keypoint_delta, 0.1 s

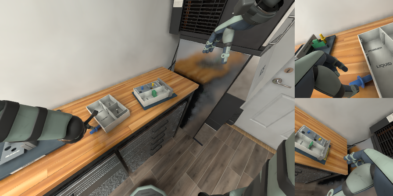R 228 122 346, -1 100 0, -14 0 99, 81, tips 13 -10 103, 18 89 104, 3 90 105, -11 90 102. L -307 462 275, 16 91 39, 93 0 -37, 23, tips 12 -13 105, 13 -61 105, 5 -37 62, -8 -34 56. Base. Head -8 43. Camera 1579, 0 68 73, 100 0 0

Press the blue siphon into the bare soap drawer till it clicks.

R500500500500500501500500501t500500500 L500524501495500501504500498t500496500i500503500m500501501r500500500 B500500500
